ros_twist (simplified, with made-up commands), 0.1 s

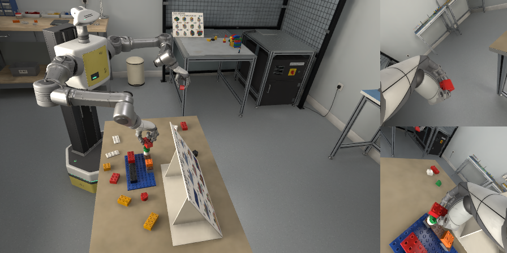R 710 -392 112, 0 0 -100, 53 85 0, 25, tips 15 30 134, 25 71 135, 5 71 134, -11 47 60. L 625 253 98, 0 0 -100, -92 -38 0, 25, tips 15 -29 133, 26 -70 135, 7 -70 135, -11 -47 60. Base. Camera 1192 -1179 884, -26 76 -59, 93 37 7

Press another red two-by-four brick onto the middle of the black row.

right_twist: {linear: {x: -0.024, y: -0.227, z: -0.032}, angular: {x: 0.01, y: 0.00, z: -0.70}}
right_gripper: {position: 0.010}
right_thumb: {thumb_x: 0.000, thumb_y: 0.000, thumb_z: 0.000}
right_index: {index_x: 0.000, index_y: 0.000, index_z: 0.000}
right_middle: {middle_x: 0.000, middle_y: 0.000, middle_z: 0.000}
right_ring: {ring_x: 0.000, ring_y: 0.000, ring_z: 0.000}
left_twist: {linear: {x: 0.000, y: 0.000, z: 0.000}, angular: {x: 0.00, y: 0.00, z: 0.00}}
left_gripper: {position: 0.010}
left_thumb: {thumb_x: 0.000, thumb_y: 0.000, thumb_z: 0.000}
left_index: {index_x: 0.000, index_y: 0.000, index_z: 0.000}
left_middle: {middle_x: 0.000, middle_y: 0.000, middle_z: 0.000}
left_ring: {ring_x: 0.000, ring_y: 0.000, ring_z: 0.000}
cmd_vel: {linear: {x: 0.000, y: 0.000}, angular: {z: 0.00}}
